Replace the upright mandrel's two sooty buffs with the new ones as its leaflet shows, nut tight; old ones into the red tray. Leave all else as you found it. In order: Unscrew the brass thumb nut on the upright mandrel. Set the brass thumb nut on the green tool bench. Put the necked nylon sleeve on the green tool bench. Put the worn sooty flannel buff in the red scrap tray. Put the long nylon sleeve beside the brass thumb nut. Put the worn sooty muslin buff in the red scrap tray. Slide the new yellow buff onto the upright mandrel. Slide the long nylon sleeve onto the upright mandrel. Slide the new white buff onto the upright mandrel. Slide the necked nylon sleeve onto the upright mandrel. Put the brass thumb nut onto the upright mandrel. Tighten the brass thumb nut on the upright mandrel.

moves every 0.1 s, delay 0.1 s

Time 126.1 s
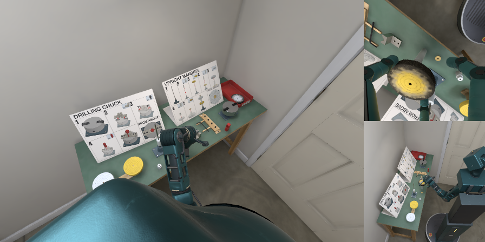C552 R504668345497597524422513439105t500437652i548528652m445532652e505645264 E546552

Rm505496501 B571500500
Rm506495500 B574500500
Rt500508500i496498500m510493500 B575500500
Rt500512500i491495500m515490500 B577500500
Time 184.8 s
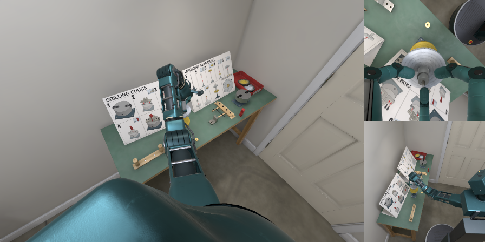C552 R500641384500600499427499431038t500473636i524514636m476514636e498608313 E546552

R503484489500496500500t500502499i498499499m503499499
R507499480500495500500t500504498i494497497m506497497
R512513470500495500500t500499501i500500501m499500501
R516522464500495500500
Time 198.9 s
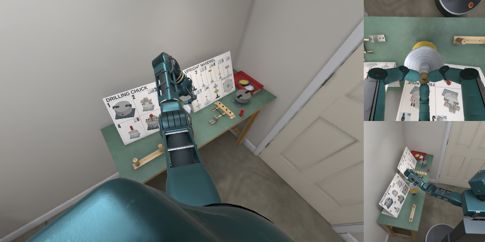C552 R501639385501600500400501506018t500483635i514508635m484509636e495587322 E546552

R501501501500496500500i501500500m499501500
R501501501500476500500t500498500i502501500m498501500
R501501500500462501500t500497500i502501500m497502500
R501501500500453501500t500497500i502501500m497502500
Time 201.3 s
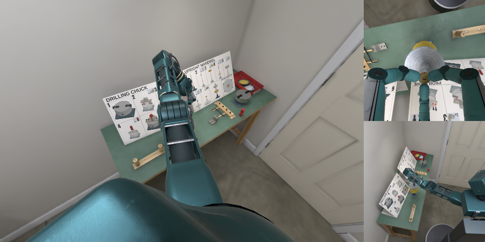C552 R501639385500600500400500501021t500482635i515509636m483510636e495593320 E546552

R501501499500450500500t500497500i502501500
R501500499500446500500i502501500
R501500499500445500500t500500501i501500501m499500501
R501500500500446500500t500505501i496498501m503498501
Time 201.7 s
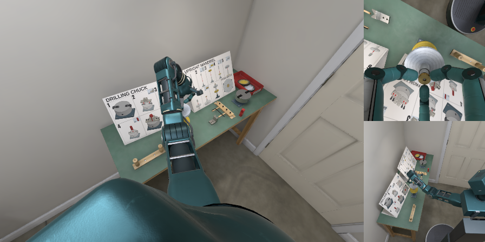C552 R501639385500600500424500436026t500478635i518510636m481511636e498608313 E546552

R500500500500446500500t500505501
R500500500501459500500t500504500i496497500m504498500
R500500500501480501500t500499500i499500500m504497500
R500500500500495501500t500502498i495497496m505497497
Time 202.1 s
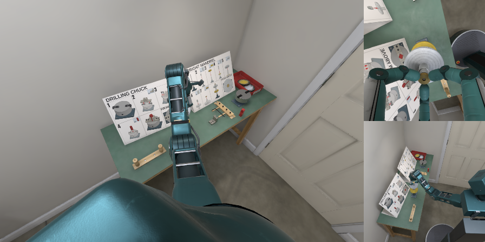C552 R501639385500600501479501402019t500482636i515508637m483510637e502614310 E546552

hold
R501501500i495497497m503498497
hold
hold
R500501500500514500500i496497498
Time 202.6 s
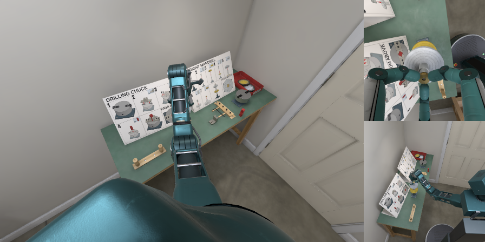C552 R501639385500600501480500402018t500482635i514508636m484509636e503613310 E546552

R500501500500535500500
R500501500500549500500
R500501500499554500500
R500501501499555499500
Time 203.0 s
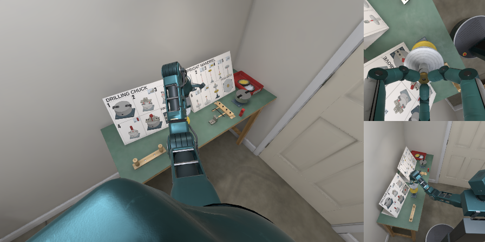C552 R501639385499600501435500424018t500483635i514508636m484509636e498608313 E546552

R500501501500555499500
R500501501500551499500
R501501501500545500500
R501501501500534500500t500501500i498498499m502498499
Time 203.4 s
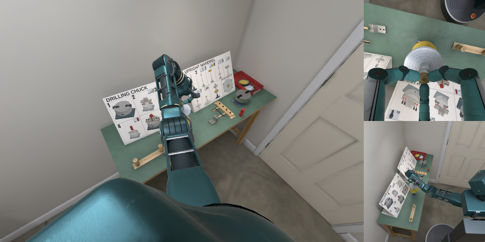C552 R501639385500600500401500489018t500483635i514508636m484509636e495592320 E546552

R501501501500519500500t500501500i499500500m501500500
R501501501500500500500t500499500i501500500m499500500
R501501501500480501500t500498500i501501500m498501500
R501501501500466501500t500497500i502501500m497502500
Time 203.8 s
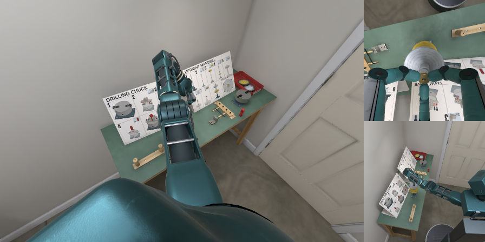C552 R501639385501600500401501511019t500483635i514508637m484509636e495587322 E546552

R501501500500455500500t500497500i502501500m497502500
R501501500500448500500t500497500i503502500
R501500500500445500500
R501499500500445500500t500503501i497499500m502499500
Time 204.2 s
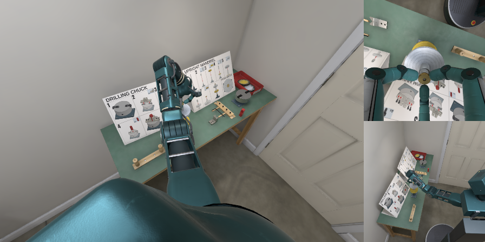C552 R501639385500600500417500445026t500478635i517510636m481511636e497607314 E546552

R500500499501446500500t500505501m504498500
R500500500501450500500i496497500
R501500500501468500500t500504500i497498500m504498500
R501500500500490501500t500499500i499500500m501500500
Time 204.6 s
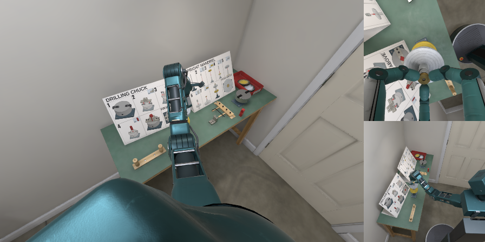C552 R501639385500600501475501403019t500482637i515509637m484510636e502613310 E546552

R500501499499519501500t500502498i495497497m504498497
R500502499499542500500t500503498m505497497
R500501500500553500500
R500501501500555500500
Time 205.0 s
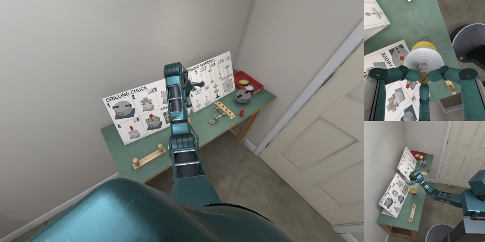C552 R501639385500600500444500417018t500482636i514508636m484509636e499610312 E546552

R500501501500555499500
R500501501500554499500
R500502501500549499500
R501502502499543500500m504497498
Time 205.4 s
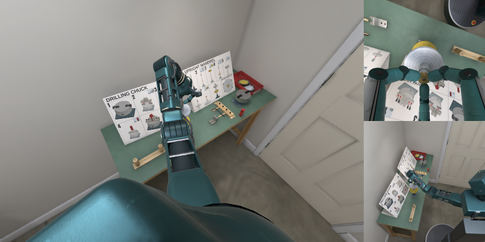C552 R501639385500600501402500480018t500483636i514508636m484509636e495596319 E546552

R501501501499529500500t500501499i498499499m502499499
Rt500499500i500500501m499500500
R501502501500492500500i501500500
R501502501500474500500t500497500i502501500m498501500
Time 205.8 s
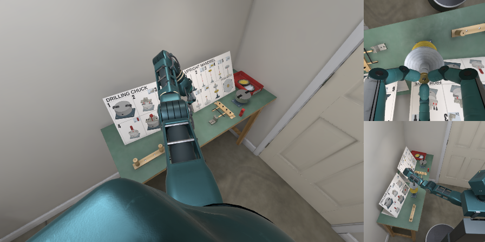C552 R501639385500600500401500512019t500482636i514508637m484509636e495588322 E546552

R501502500500461500500t500497500i502501500m497502500
R501501500500452500500t500496500i504502500m496502500
R501500500500447500500m498501500
R501500500500445500500i503502500
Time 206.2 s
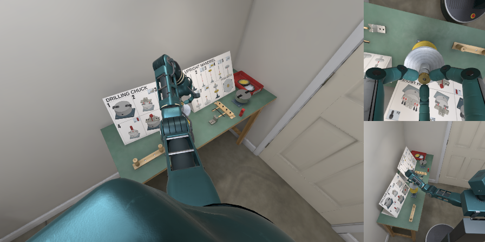C552 R501639385500600500411500455026t500478636i518510636m481511636e497605314 E546552

R501500499500445500500t500506500i496498500m504498500
R501500499501446500500t500506500
R501500500501456500500m504498500
R500500500501476500500t500499500i496498500m504498500
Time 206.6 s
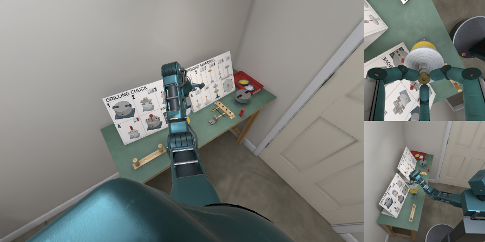C552 R501639385500600500467500406020t500482636i515509636m483510636e502613310 E546552

R500500500500502500500t500502498i496498497m504498497
R500501499499529500500
R500501500500547500500
R500501500500554500500m503498498
